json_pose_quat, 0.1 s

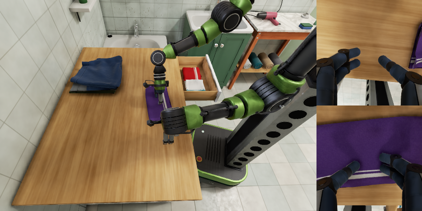R 524 121 866, 1 -1 -100, 43 -90 2, 35, tips 0 -26 145, 12 26 147, -12 26 147. L 421 360 923, 0 0 -100, 34 -94 0, 32, tips 0 25 145, 12 -24 147, -12 -24 146. Base. Camera 380 705 1564, 15 -60 -78, -96 -28 3
{"right": {"position": [0.524, 0.121, 0.866], "rotation": [0.008, 0.976, 0.219, 0.002], "gripper": 0.035, "thumb": [0.000, -0.026, 0.145], "index": [0.012, 0.026, 0.147], "middle": [-0.012, 0.026, 0.147]}, "left": {"position": [0.421, 0.360, 0.923], "rotation": [0.001, -0.985, -0.172, 0.000], "gripper": 0.032, "thumb": [0.000, 0.025, 0.145], "index": [0.012, -0.024, 0.147], "middle": [-0.012, -0.024, 0.146]}, "base": [0.000, 0.000, 0.000]}

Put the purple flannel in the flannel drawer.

{"right": {"position": [0.524, 0.120, 0.863], "rotation": [0.007, 0.976, 0.218, 0.002]}, "left": {"thumb": [0.000, 0.026, 0.145], "index": [0.012, -0.025, 0.147], "middle": [-0.012, -0.023, 0.147]}}
